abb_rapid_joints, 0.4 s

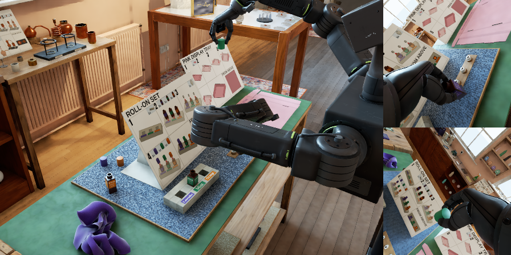R joints 126 34 -99 74 108 -73 12, 595 -142 1303, 0 0 -100, 87 50 0, 19, tips 14 23 105, 20 54 105, 6 54 105, -9 36 47, -18 35 42. L joints 90 11 -106 108 46 -68 86, 454 -92 959, 0 0 -100, -91 41 0, 15, tips 13 -18 105, 13 -54 106, 6 -37 54, -8 -33 50, -18 -33 45. Torso joints 762. Base. Camera -43 885 1678, 51 -68 -52, -80 -60 0
T_ROB_R: MoveAbsJ [125.8,34.2,-99.1,73.8,108.0,-72.7,11.7], vmax, fine, tool0;
T_ROB_R: g_MoveTo 18.5;
T_ROB_R: Set_thumb [13.5,23.0,104.5];
T_ROB_R: Set_index [20.2,54.4,105.0];
T_ROB_R: Set_middle [5.8,53.9,104.8];
T_ROB_R: Set_ring [-8.9,35.9,46.8];
T_ROB_R: Set_little [-18.4,35.3,42.4];
T_ROB_L: MoveAbsJ [90.1,11.2,-105.7,108.4,46.4,-68.3,86.0], vmax, fine, tool0;
T_ROB_L: g_MoveTo 14.7;
T_ROB_L: Set_thumb [12.6,-18.2,104.6];
T_ROB_L: Set_index [12.9,-54.2,105.6];
T_ROB_L: Set_middle [5.7,-36.8,54.4];
T_ROB_L: Set_ring [-8.2,-33.4,50.0];
T_ROB_L: Set_little [-17.7,-33.3,45.1];
Set_torso [761.9];
Set_base [0.0,0.0,0.0];

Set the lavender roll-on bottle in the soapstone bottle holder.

T_ROB_R: MoveAbsJ [125.7,34.2,-98.9,73.8,107.9,-72.8,11.7], vmax, fine, tool0;
T_ROB_R: g_MoveTo 3.3;
T_ROB_R: Set_thumb [14.8,36.2,101.2];
T_ROB_R: Set_index [18.7,45.7,102.2];
T_ROB_R: Set_middle [5.0,49.3,102.8];
T_ROB_R: Set_ring [-8.7,35.8,47.0];
T_ROB_R: Set_little [-18.0,35.3,42.2];
T_ROB_L: MoveAbsJ [100.4,28.9,-108.0,121.6,52.3,-69.9,89.3], vmax, fine, tool0;
T_ROB_L: g_MoveTo 0.0;
T_ROB_L: Set_thumb [13.5,-32.1,101.2];
T_ROB_L: Set_index [15.0,-40.6,101.0];
T_ROB_L: Set_middle [5.7,-37.5,52.7];
T_ROB_L: Set_ring [-8.2,-34.5,48.3];
T_ROB_L: Set_little [-17.8,-34.3,43.5];
Set_base [0.0,0.1,0.0];
